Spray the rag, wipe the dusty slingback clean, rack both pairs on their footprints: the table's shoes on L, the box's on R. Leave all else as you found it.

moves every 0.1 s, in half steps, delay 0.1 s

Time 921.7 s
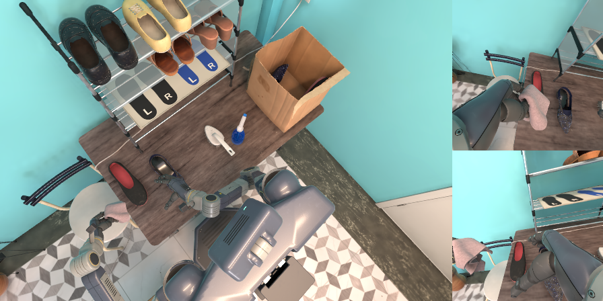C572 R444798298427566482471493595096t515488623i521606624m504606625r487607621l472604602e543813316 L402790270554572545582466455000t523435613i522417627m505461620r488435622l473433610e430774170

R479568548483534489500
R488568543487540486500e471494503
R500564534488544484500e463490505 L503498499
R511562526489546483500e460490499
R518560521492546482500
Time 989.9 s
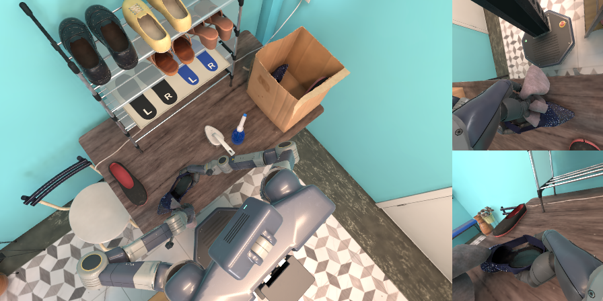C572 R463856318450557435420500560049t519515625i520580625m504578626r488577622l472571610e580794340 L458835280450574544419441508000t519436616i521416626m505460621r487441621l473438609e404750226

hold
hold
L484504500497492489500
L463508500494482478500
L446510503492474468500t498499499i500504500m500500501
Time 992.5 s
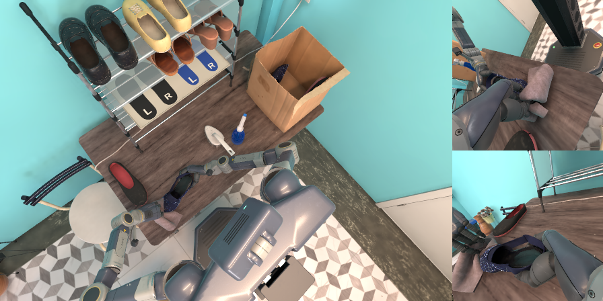C572 R463856318450557435420499561049t519515625i520580625m504578626r488577622l472571610e580794340 L427851282481596519404486476000t518437616i521417626m505460621r487442621l473438609e407759204

L508500518
L500506491
L493510471
L489514466
L498508478
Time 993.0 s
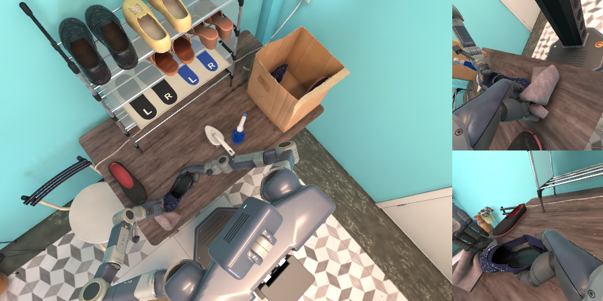C572 R463856318450557435420499560049t519515625i520580625m504578626r488577622l472571610e580794340 L426853281481596519404486476000t518437616i521417626m505460621r487442621l473438609e407760203

L517496498
L534492514
L541494520
L528500515
L497508501t499498499i500502500m500500501
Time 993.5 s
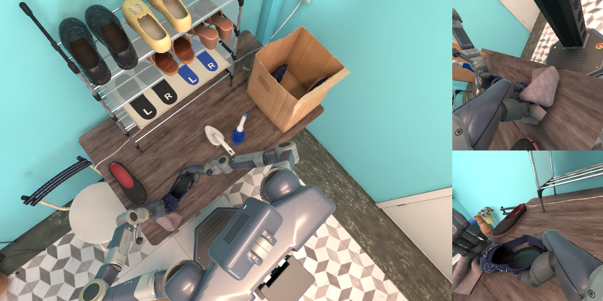C572 R463856318450557435420499560049t518515625i520580625m504579626r488577622l472571610e580794340 L432852283481596518404485476000t518437616i521419626m505460621r487442621l473438609e406759206

L474510488t500494497i499504500m500501500
Rt503552479m500483496 L462508482t501490494i499508499m500502499
L472502489t501488492i499511499m500503498
L498492508
L516490520t500496498i500505500m500500499
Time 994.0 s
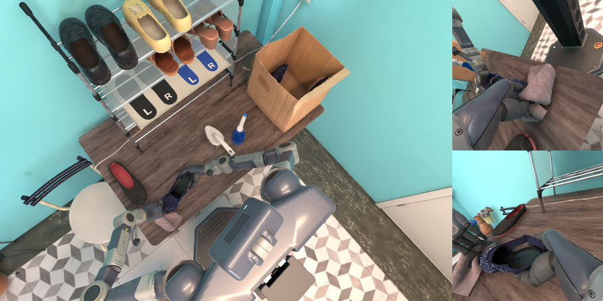C572 R463856318450557435421499561049t519515625i520580625m503578626r488577622l472571610e580794340 L427853281481596519404486476000t518435615i521418626m505461621r487442621l473438609e407760204

L523492524t499502501i500501500m500498501
L513500514t499500500i500502500m500499501
R501498498 L496510495t499495497i499504499
L481514481t500491494i499507499m500502499r500501499
L474514472t501488492i500510499m500503498r500502499
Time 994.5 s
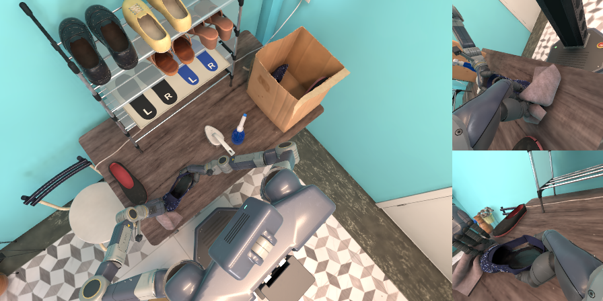C572 R463856318450557435420499561049t518515625i520580625m503578626r488577622l472571610e580795339 L429853283482596519404486476000t518435615i521418626m505460622r487442621l473438609e407760205

L485508478t502486490i500513499m500504497r500503499
L509496496t502483487i499516499m500504497r501503499
L530492512t501488492i499512500m500502499r500501500
L536494517t500495497i500507500m500499501r500499501
L529498514t499501501i500502500m500497502r500498501l500501500
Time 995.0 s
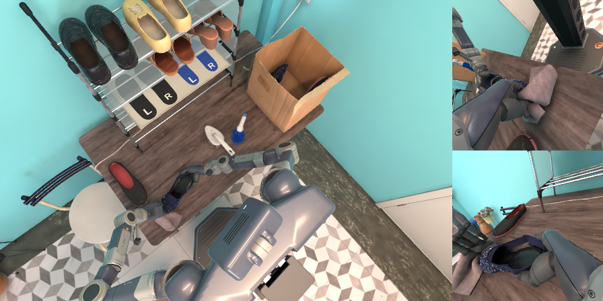C572 R463856318450557435420499561049t518515625i520579625m503578626r488577622l472571610e580794340 L431853283481596518404486476000t518434615i521419626m505462621r488444621l473438609e406759206

L519500508t499498499i499503500m500498501
Lt500493496i499506499m500501500r500501500
Lt500489493i499508499m500502499r500502499
Lt501486491i499511499m500503498
Lt501485490i499513499
Lt502484488i499514498m500503498r500501500
Lt502483486i499516498r500502500
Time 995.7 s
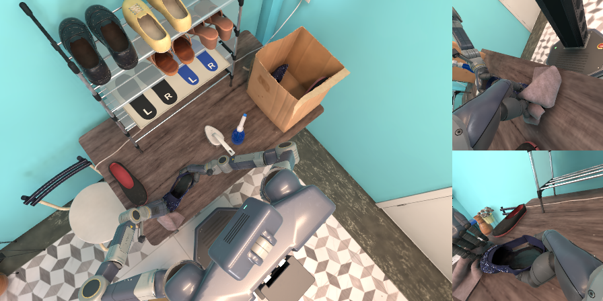C572 R463856318450557435420499560049t517515625i520579625m503578626r488577622l472572610e580794339 L433853283481596518404486477000t519432615i522419626m505463620r488445620l473439609e406758207

L503492499r500501500
L503476499t502483487r500498501
L506458497t502485489i499515498r500496501
L512442491t501492494i499510499m500499500
L524434477t499499499i499506500m500497502r500499500
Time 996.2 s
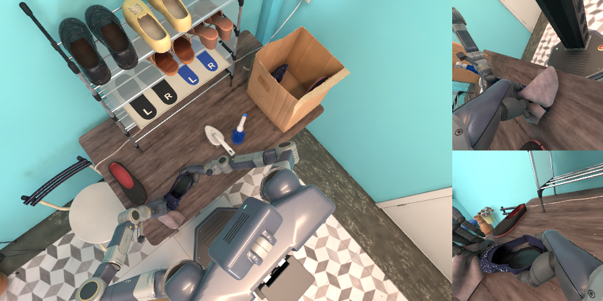C572 R463856318450557435420499560049t519515625i520580625m503578626r488577622l472571610e580794340 L434844283481596519404486476000t518432615i521417626m505463620r488442621l473439609e405752205

L537432461t499504502i499503500m500496502r500501500
L546434454t499501501i499504500m500498502r500502499
L548438453
L540448460t500497498i500507500m500500501
L529464472t500493495i500510499m500501499r500501500
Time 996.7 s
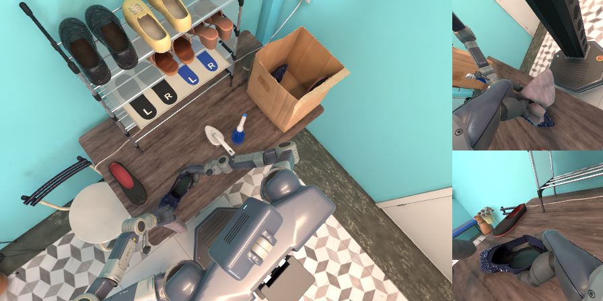C572 R463856318450557435420499560049t519515625i520580625m503578626r488577622l472571610e580794340 L445827272481596519404485476000t518433615i521417626m505461622r488444620l473439609e408737195

L518480485e505492482
Lt499500500i499504500m500498500r500499500e501504489
L502500496t499503502i499502500m500497502r500498501
L501500498
Lr500501500
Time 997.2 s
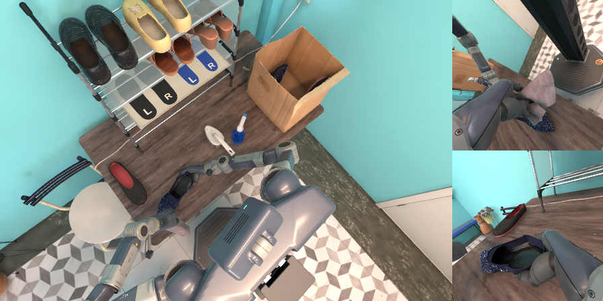C572 R463856318450557435420500560049t519515625i520580625m503578626r488577622l472571610e580794340 L447824270481596519404486476000t518434616i521417626m505460622r488443621l473439609e408735193

Lr500500499
Li500503500
hold
hold
hold
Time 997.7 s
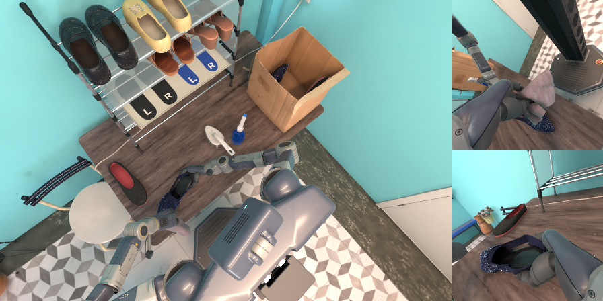C572 R463856318450557435420500560049t519515625i520580625m503578626r488577622l472571610e580794340 L447824270481596519404486476000t518434616i521417626m505460622r488443620l473439609e408735193

hold
hold
hold
hold
hold
hold
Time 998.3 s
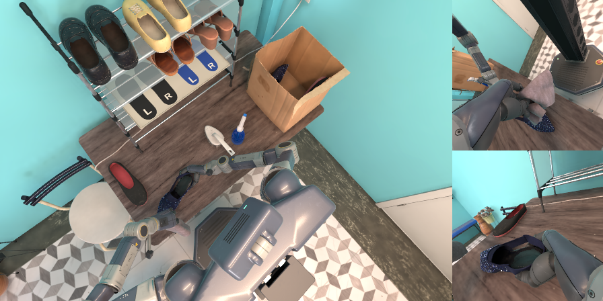C572 R463856318450557435420500560049t519515625i520580625m503578626r488577622l472571610e580794340 L447824270481596519404486476000t518434616i521417626m505460622r488443620l473439609e408735193

hold
hold
hold
L492520510497500494500
L483544523492500486500
L473566533486500483500
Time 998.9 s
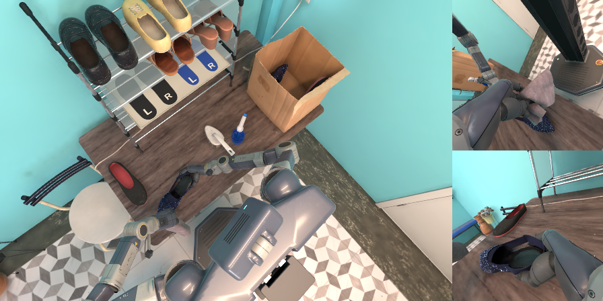C572 R463856318450557435420499560049t519515625i520580625m503578626r488577622l472571610e580794340 L446829272486598516403490477000t518434616i521417626m505460622r488443620l473439609e407741196

L471576537485500481500
L479574530490500485500
L488564518493500492500t499498499i500506500m500500499
L493552508497500496500t500494496i500509500m500501499r500501500
L498542504t500495497i500508500
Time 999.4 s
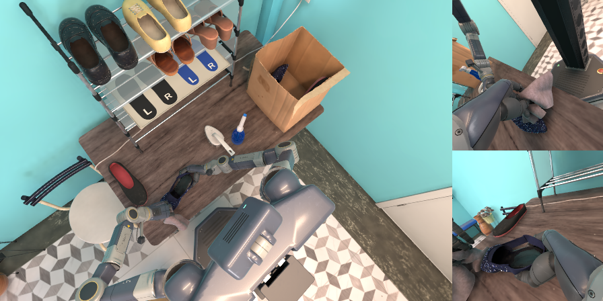C572 R463856318450557435420499560049t519515625i520580625m503578626r488577622l472571610e580794340 L440848279498600507403500477000t518433616i521417626m505461621r488443620l473439609e406758207

L499530502t499502501i500503500m500498502r500500501
L500518500
hold
hold
L500500500t499498498i499505499m500500499
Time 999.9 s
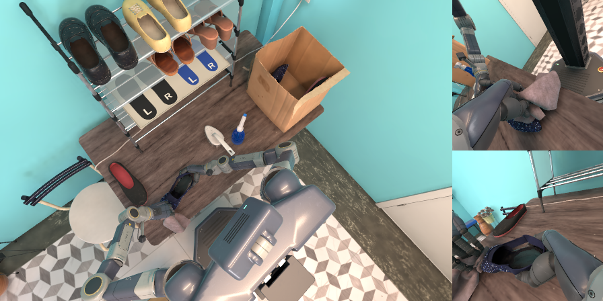C572 R463856318450557435420499561049t519515625i520580625m503578626r488577622l472571610e580794339 L440853279498600507403500477000t518434615i521417626m505461621r488443621l473439609e407761208

Lt500494496i499508499m500501499
Lt500490493i499511499m500502498
L492506493t501487491i500513499m500502499r500501500
L482512483497500501500t502484488i500515498m500503498
L474512477t502483487i499517498
L472508476
L486502488r500499500
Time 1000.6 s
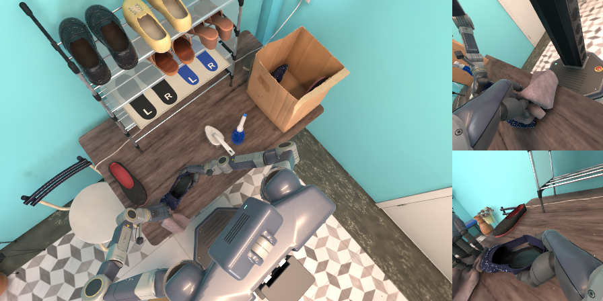C572 R463856318450557435420499561049t519515625i520580625m503578626r488577622l472571610e580794339 L436855276498600507403499477000t518432614i521418626m505463620r488444621l473439609e407762205

L507492508t502487490i500514499m500501499
L520490522t501493496i500509500m500499501
L522494526t499500500i500505500m500497502
L512502511t499504502i500502500m500496503
L495510488
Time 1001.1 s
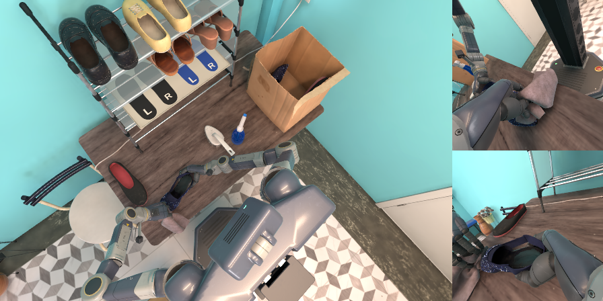C572 R463856318450557435420499561049t519515625i520580625m503578626r488577622l472571610e580794340 L438854279498600506403499477000t518433615i521417626m505461621r488444620l473439609e407762209

L484512475t499501500i499504500m500498501r500499500
L479510472t500496498i499507500m500500499r500501500
L491502484t500492495i499510499m500501499
L513494505t500494496i500508499
L526492519t499502501i500503500m500498502r500499501
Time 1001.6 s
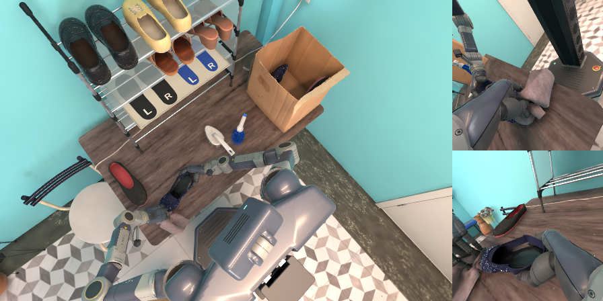C572 R463856318450557435420499561049t519515625i520580625m503578626r488577622l472571610e580794340 L435856275498600506403499477000t518433615i521418626m505462620r488445620l473439609e407762206

L531492522t499503502i500502500m500497502r500498501
L515500510r500497501
L490510492t499500500i500504500m500498501
L477514480t500496497i499507500m500499500
L470512475t500492494i499510499m500501499r500501500
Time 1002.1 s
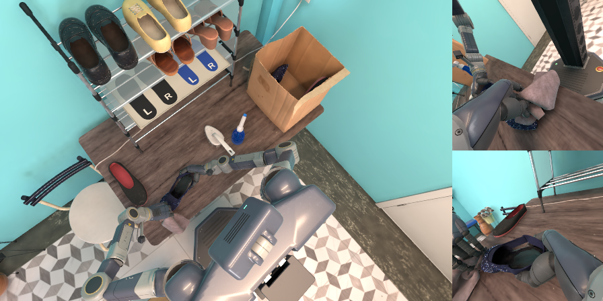C572 R463856318450557435420499561049t519515625i520580625m503578626r488577622l472571610e580794339 L437856277498600507403500477000t518433615i521417626m505461621r488443620l473439609e407762207

L483504486t501489492i499512499m500502499
L503496506t501486490i500514499m500503499r500503499
L516492520t501487491i500513499m500502499r500501500
L523492524t500494496i500508499m500499500r500498501
L515500510t499502501i499503500m500497502r500496502
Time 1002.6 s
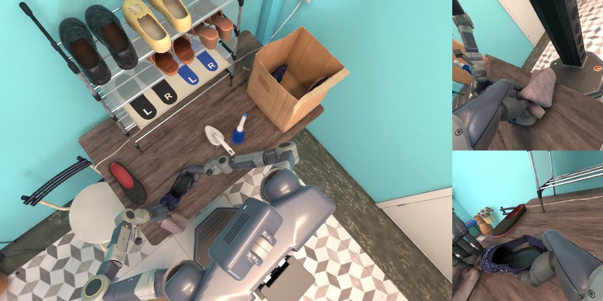C572 R463856318450557435421499561049t519515625i520580625m503578626r488577622l472571610e580794340 L437855278498600506403499477000t518433615i521418626m505463620r488447619l473439609e407762209

L498510492t499499500i499504500
L485514478t500495497i499507500m500499501
L477512471t501491494i500511499m500501499r500498501
L480510478t501488491i500513499m500503498
Lt502485488i499516498m500503497r500501500
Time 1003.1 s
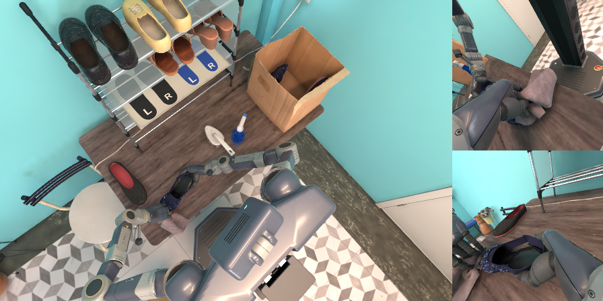C572 R463856318450557435421499561049t518515625i520580625m503578626r488577622l472571610e580795339 L435857275498600507403499477000t518432615i521418626m505462621r488445620l473439609e407762206

Lt502483487i499517498m500503498
hold
L501498498500500500500t502484487r500499500
L501488498
L499474497499498502500
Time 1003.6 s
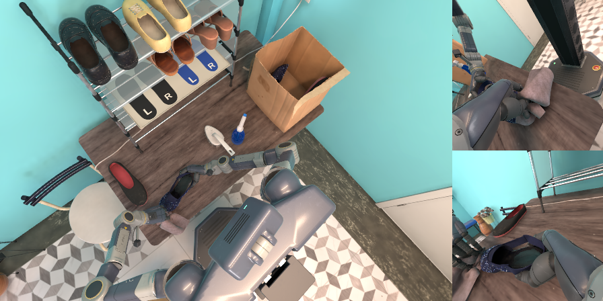C572 R463856318450557435420499561049t519515625i520580625m503578626r488577622l472571610e580794339 L434855274498600507403500477000t518432615i521418626m505463620r488445620l473439609e407762205

L503454495t501490493i500512499m500500501r500501500
L511434492t500497498i500507500m500498502r499500500
L525420488t499504502i500502500m500496502r500499501
L538412484r500498501
L542412482
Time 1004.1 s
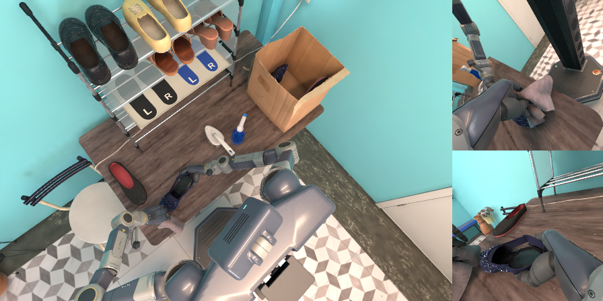C572 R463856318450557435420500560049t519515625i520580625m503578626r488577622l472571610e580794340 L439837272497600507403499476000t518434615i521417626m505461621r488444621l473439609e406748200

L541418484t499498499i499505500m500499501
L534436487t500494497i499508500m500501500
L524458490t501491494i499511499m500502499r500501500
L512478495t501487491i500513499m500502498
L505492498t500494496i500508500m500500499r500499500
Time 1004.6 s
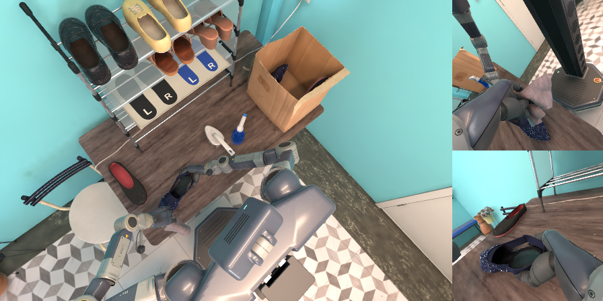C572 R463856318450557435420500560049t519515625i520580625m503578626r488577622l472571610e580794340 L447822269497600506403499476000t518432615i521418626m505462620r488444621l473439609e407737196

Lt499502501i500503500m500497502r500498500
Lt499503502i500502500
Lt499503501r500501500
Lr500501500
hold
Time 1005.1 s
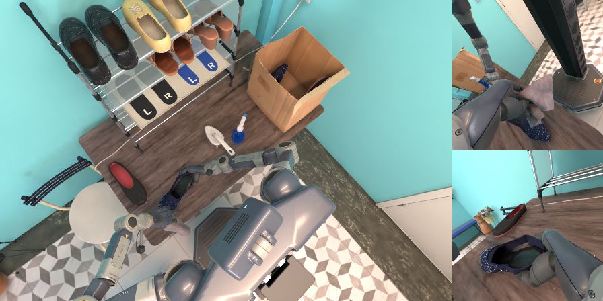C572 R463856318450557435420499560049t519515625i520580625m503578626r488577622l472571610e580794340 L447822269497600506403499476000t518434616i521417626m505461622r488443621l473439609e407737196

hold
hold
hold
hold
hold
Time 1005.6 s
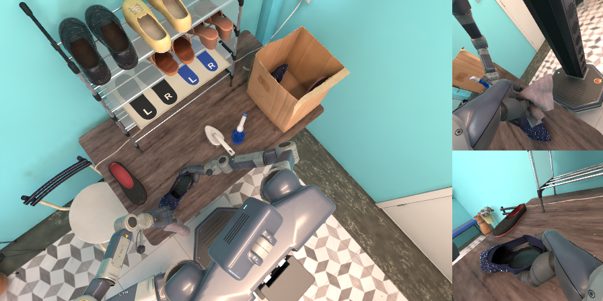C572 R463856318450557435420500560049t519515625i520580625m503578626r488577622l472571610e580794340 L447822269497600506403499476000t518434616i521417626m505461622r488443621l473439609e407737196

hold
R501476498
R503452499
R505432503
R509422509500504500500
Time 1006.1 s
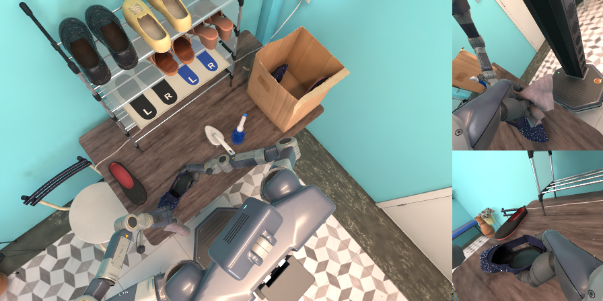C572 R464844319450557435421499561049t519515625i520580625m503578626r488577622l472571610e581787346 L447822269497600506403499476000t518434616i521417626m505461622r488443621l473439609e407737196

R516420520500512500500
R527424533499518502500
R536428547499524502500
R543430555499528502500
R545430559499530502500
